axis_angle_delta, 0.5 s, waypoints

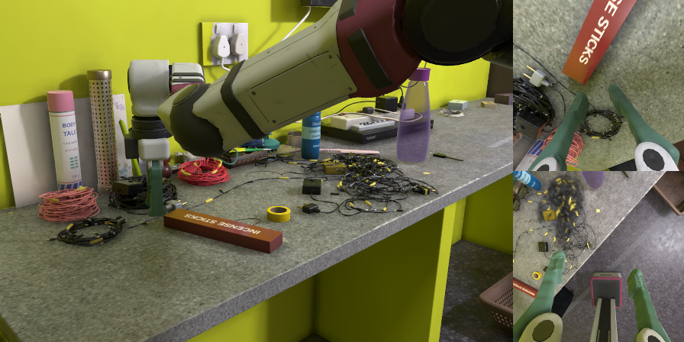R 620 -51 300, 22 12 -97, -31 -93 -18, 100. L 406 568 57, 3 1 -100, -95 -31 -3, 34. Camera -392 372 355, 96 3 -29, 3 -100 0

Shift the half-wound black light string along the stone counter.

left position: -1.5 4.6 0.0; rotation: 0.00 -0.05 1.00 33.4
